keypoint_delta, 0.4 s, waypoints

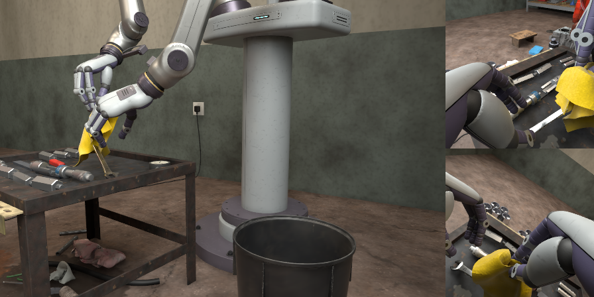R -334 32 932, 1 98 -17, -54 -14 -83, 0, tips 17 44 137, 23 61 140, 6 59 140, -12 49 132. L -269 99 849, -30 83 47, 84 -1 54, 35, tips 16 -25 137, 25 -77 138, 5 -78 138, -14 -79 134. Camera 211, 0 15 99, 100 0 0

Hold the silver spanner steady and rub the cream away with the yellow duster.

R501497499502501505497499497t505538481i498473488m500485492r500499500 L488504506495500498502500502t500500500i500501500m500500500r500500500
